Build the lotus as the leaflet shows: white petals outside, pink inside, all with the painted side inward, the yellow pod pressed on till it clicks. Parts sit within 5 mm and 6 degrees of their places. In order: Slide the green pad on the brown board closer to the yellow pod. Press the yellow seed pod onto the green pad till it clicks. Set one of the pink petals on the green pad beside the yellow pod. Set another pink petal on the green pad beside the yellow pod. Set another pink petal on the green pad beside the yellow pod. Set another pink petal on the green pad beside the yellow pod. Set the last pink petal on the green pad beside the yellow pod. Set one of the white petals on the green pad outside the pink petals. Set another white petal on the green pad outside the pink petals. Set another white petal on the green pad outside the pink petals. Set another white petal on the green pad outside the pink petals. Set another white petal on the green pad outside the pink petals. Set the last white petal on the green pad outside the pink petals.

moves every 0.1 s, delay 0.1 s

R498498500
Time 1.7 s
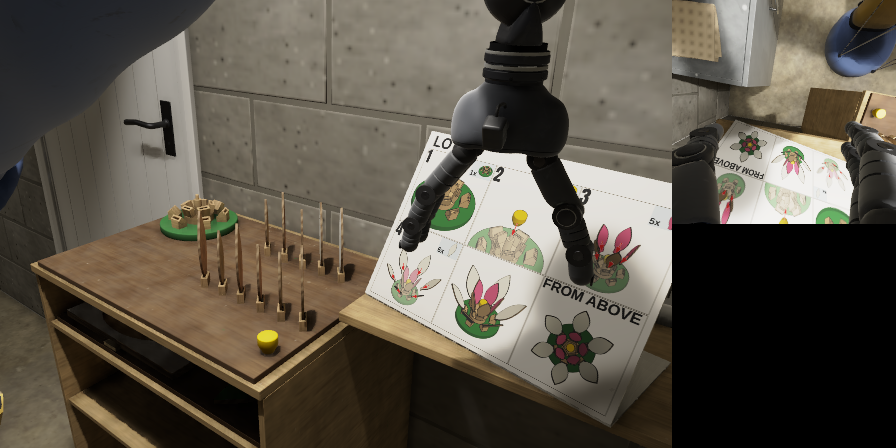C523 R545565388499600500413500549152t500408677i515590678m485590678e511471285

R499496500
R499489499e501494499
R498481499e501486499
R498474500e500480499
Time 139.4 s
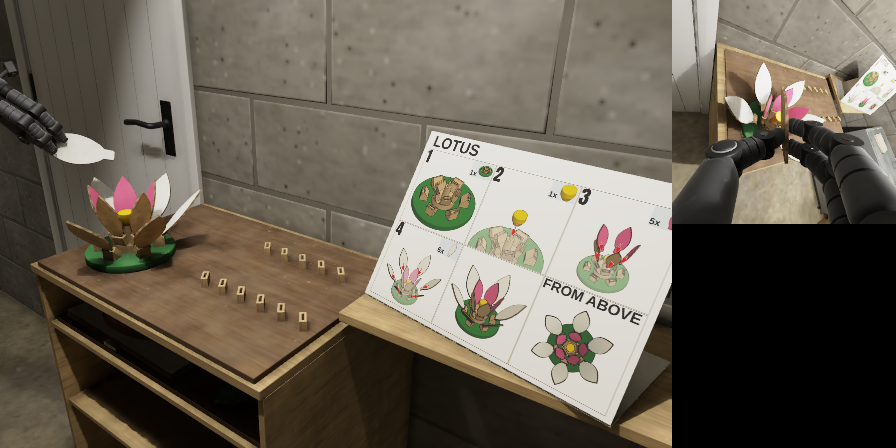C523 R362569511575567501555440442000t500491675i515511677m485511677e332413483

R470516489460487500500e507541552
R476519490460489502500e489534554
R484523491462491504500
R493529491465492505500
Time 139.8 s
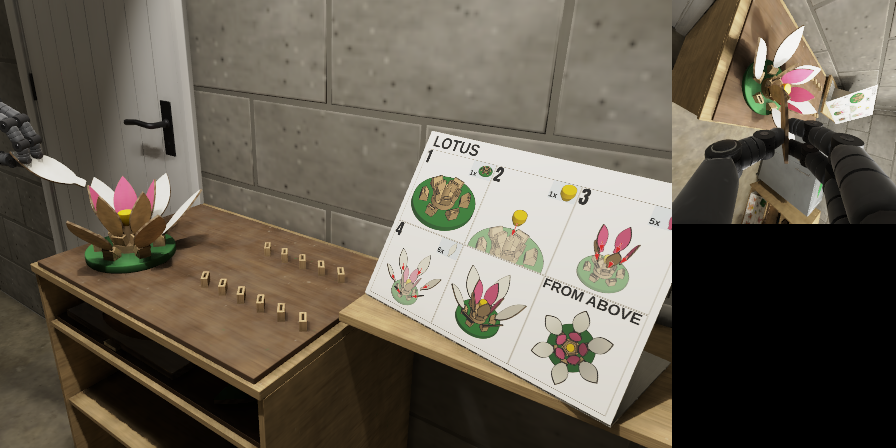C523 R352575507575562480561422487000t500491675i515511677m485511677e331423499

R506532493473495505500
R516534497482497505500
R518528500491499504500
R515520500496500502500
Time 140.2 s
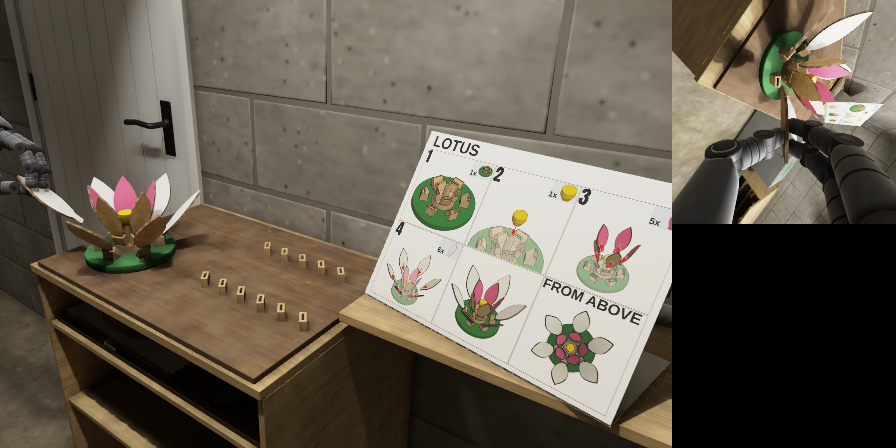C523 R356589506573558464566427519000t500491675i515511677m485511677e329438516

R508509500
R502502500
hold
Rt500521489m500480491
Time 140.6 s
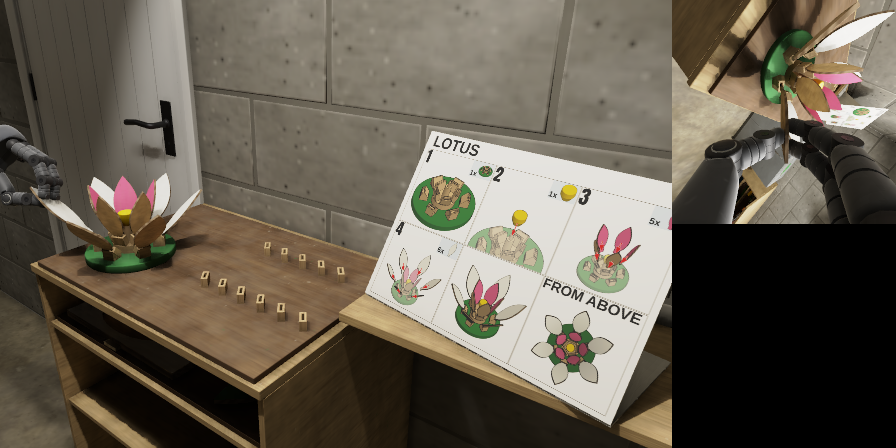C523 R359593506573557462567428520000t500491675i515511677m485511677e332443518

hold
hold
hold
R499499498
hold
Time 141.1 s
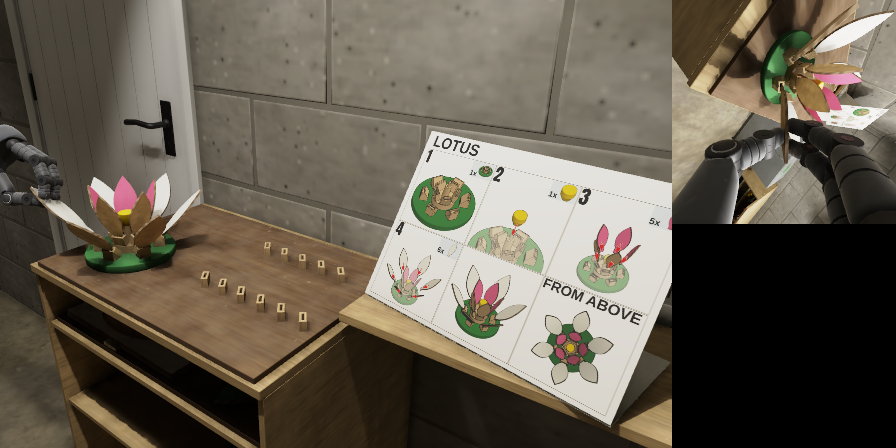C523 R359593506573558463567428520000t500491675i515511677m485511677e332443518

hold
hold
R499499498499499499500
R499501497498499498500
R500503498
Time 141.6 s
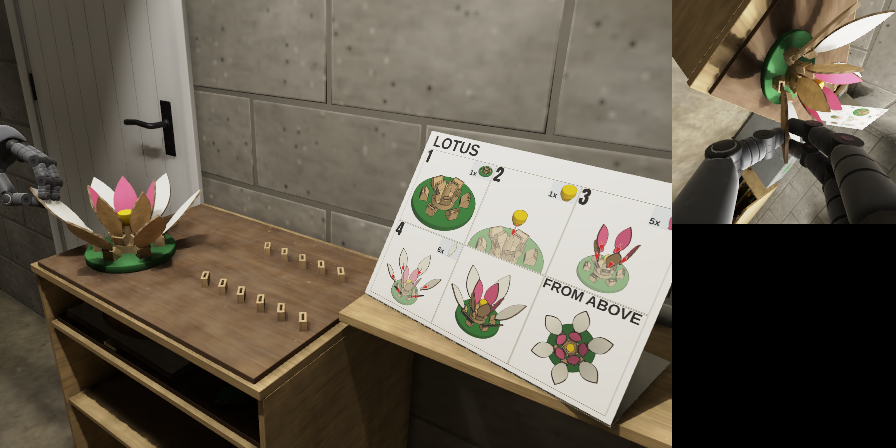C523 R359594506573557463567428521000t500491675i515511677m485511677e331444519

R501503499
R502502499
R502502499
R502502500
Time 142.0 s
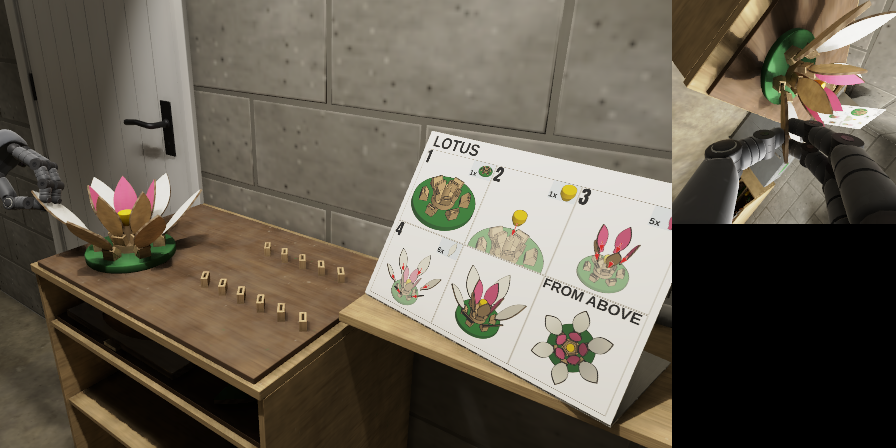C523 R360595506574556462566428522000t500491675i515511677m485511677e330446521

R502502500
R503502500
R503502499
R503502499
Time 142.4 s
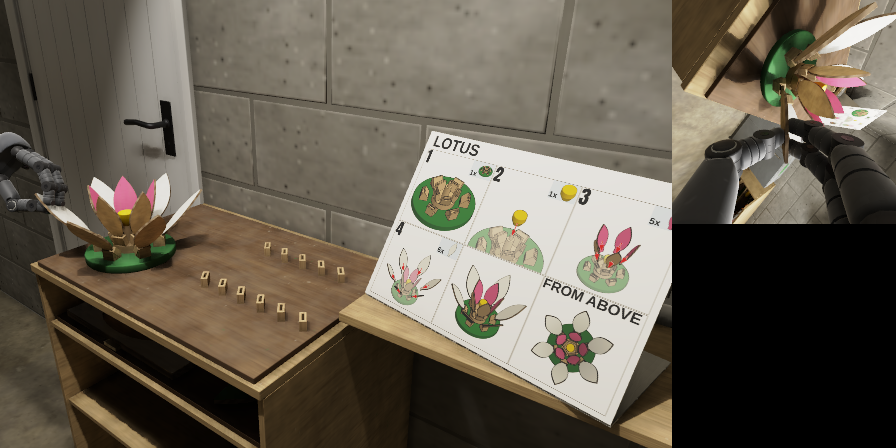C523 R361597506574556462566428522000t500491675i515511677m485511677e331447521

R502502499
R502502500
R502502500
R502501500
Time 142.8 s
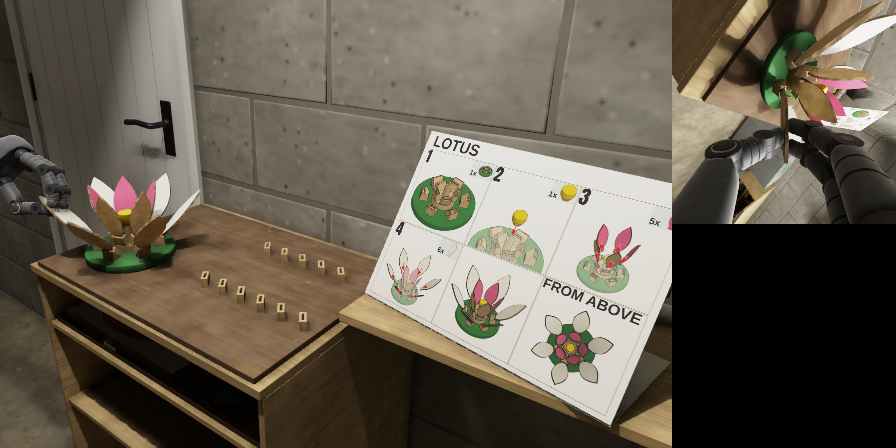C523 R362598506574556462566428522000t500491675i515511677m485511677e332448522

hold
hold
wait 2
R498499499t500514493i500487494m500487494
R497499499t500503499i500497499m500497499
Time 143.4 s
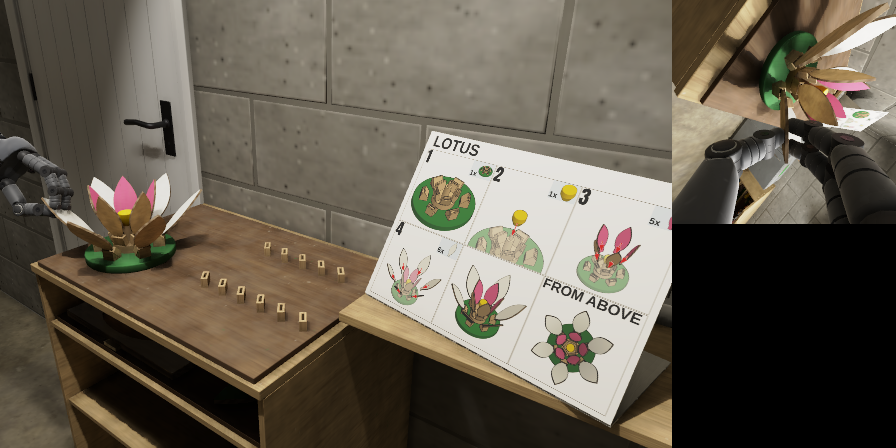C523 R363599507574556462566428522000t500491675i515511677m485511677e332449522

Rt500499500i500501500m500501500
Rt500498500i500502500m500502500
Rt500497500i500503500m500503500
Rt500496500i500504500m500504500
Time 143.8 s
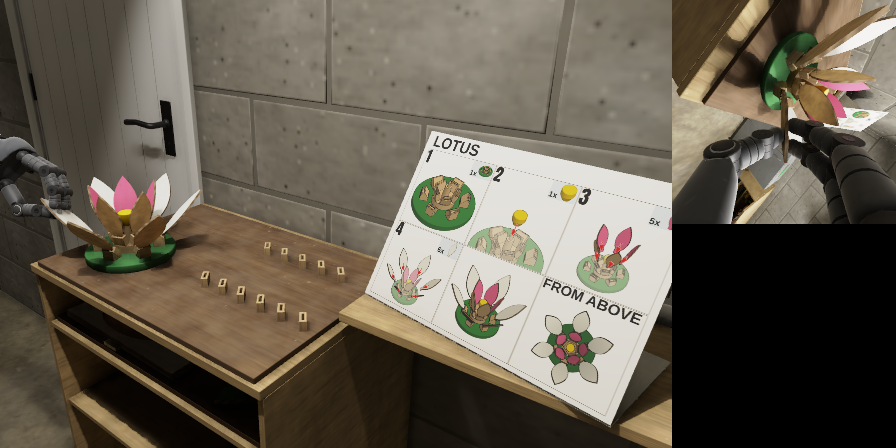C523 R363599507574556462566428522003t500488676i515514678m485513678e332449522

hold
R496497500t500497500i500501500m500502500
R490492503499501500500t500497500m500501500
R485488505t500497500i500501500m500501500
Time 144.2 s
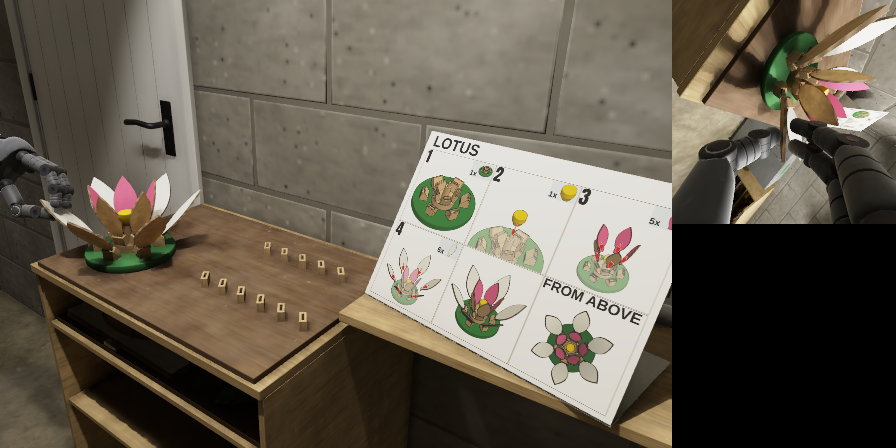C523 R362599507574556462566428522009t500485676i515517678m485516678e332449522

R482485507499501501500
R484485507499500505500t500492500i500507500m500507500
R490485506497500511500t500485500i500515500m500515500
R496484504495499516500t500478500i500522500m500522500e524475463
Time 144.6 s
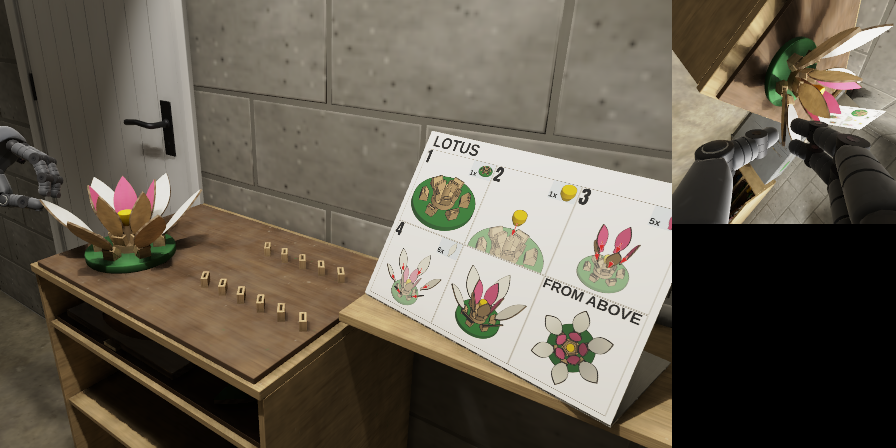C523 R355593510571558461569432523020t500478676i515520678m485520678e331442517

R499481502496499518500t500478500i500523500m500523500e524471456
R498480501497499519500e528473452
R499477500499500517500i500508500m500508500
R501475498502500514500
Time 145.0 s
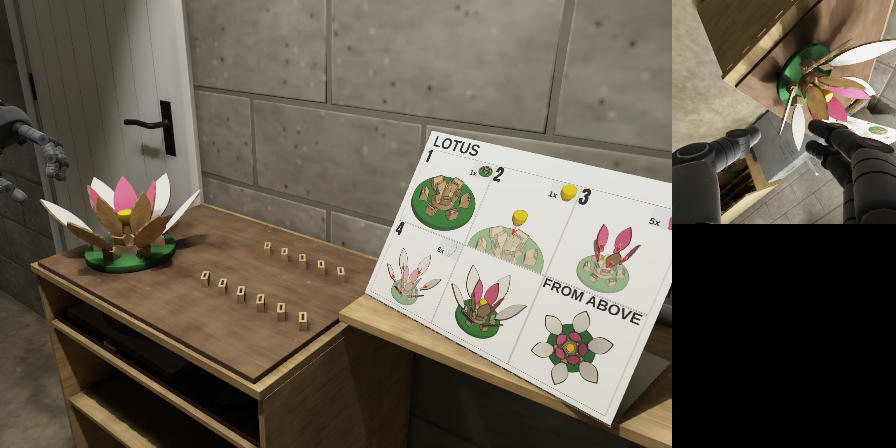C523 R354586511554573458584453527067t500455676i515544678m485544678e342430497

R502474496504500512500
R502472494506501509500
R503471493508503506500e509478450
R503469492509503503500e493470453
